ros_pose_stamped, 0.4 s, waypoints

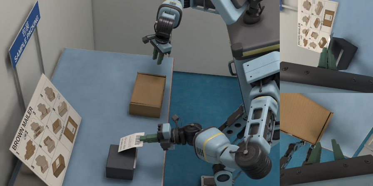R 434 -169 158, 12 -3 -99, 53 -84 9, 30. L 496 324 139, 95 -9 -30, -30 3 -95, 0. Base. Camera 529 1417 1435, -1 -72 -69, -100 -2 3
right_pose: {position: {x: 0.4339, y: -0.1687, z: 0.1579}, orientation: {x: 0.958, y: 0.280, z: 0.052, w: 0.030}}
right_gripper: {position: 0.0297}
left_pose: {position: {x: 0.4958, y: 0.3240, z: 0.1390}, orientation: {x: -0.540, y: 0.597, z: -0.438, w: 0.400}}
left_gripper: {position: 0.0001}
base: {forward: 0.0000, left: 0.0000, turn_left: 0.000}

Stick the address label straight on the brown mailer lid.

right_pose: {position: {x: 0.4651, y: -0.1853, z: 0.1543}, orientation: {x: 0.996, y: 0.074, z: 0.046, w: 0.015}}
left_pose: {position: {x: 0.5045, y: 0.2437, z: 0.1390}, orientation: {x: -0.534, y: 0.596, z: -0.444, w: 0.402}}
base: {forward: 0.0000, left: 0.0001, turn_left: 0.000}
